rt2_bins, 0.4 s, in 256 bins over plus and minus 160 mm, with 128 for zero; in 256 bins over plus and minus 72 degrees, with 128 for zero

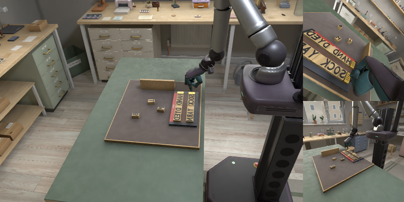R 378 -154 75, 0 0 -100, 100 1 0, 0, tips 23 46 82, 17 51 125, 6 44 76, -10 40 67, -23 38 64. Base. Camera 336 1000 901, 18 -77 -62, -98 -18 -7

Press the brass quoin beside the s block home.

0 127 127 116 128 128 127 255 126 126 127 128 128 128 129 128 127 128 128 128 128 128 125 128 128 128
